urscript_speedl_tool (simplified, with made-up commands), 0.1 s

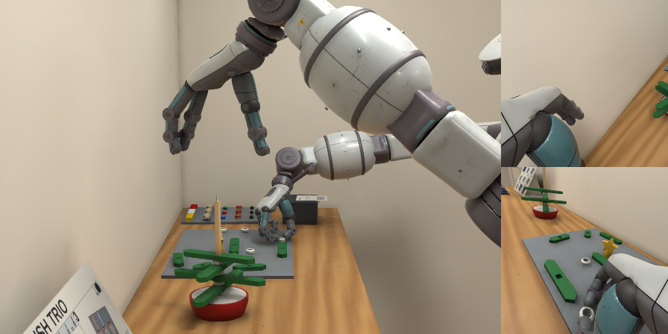R 80 570 2113, 22 93 -30, -81 0 -59, 8, tips 24 36 133, 27 75 135, 9 54 90. L -50 162 1202, 0 100 0, 92 0 -39, 119, tips 21 14 152, 30 -130 154, 6 -130 154. Base. Camera 585, 0 17 99, 100 1 0

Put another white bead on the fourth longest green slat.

right: speedl(in_tool([0.105, 0.089, -0.080, 0.02, 0.01, -0.04]), a=5)
right: rq_move(255)
right: set_thumb([0.000, 0.000, 0.000])
right: set_index([-0.002, -0.011, 0.002])
right: set_middle([0.000, 0.002, -0.017])
left: speedl(in_tool([0.000, 0.000, 0.000, 0.00, 0.00, 0.00]), a=5)
left: rq_move(0)
left: set_thumb([0.000, 0.000, 0.000])
left: set_index([0.000, 0.000, 0.000])
left: set_middle([0.000, 0.000, 0.000])
set_base([0.000, 0.000, 0.00])
